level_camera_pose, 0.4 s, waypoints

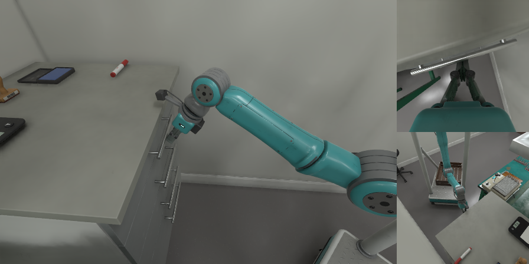R -87 403 436, -50 85 18, 34 0 94, 0. Camera 1189, 0 66 76, 100 0 0
R478601359450585518534500594000

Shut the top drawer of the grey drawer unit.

R494597358450585518534500594040
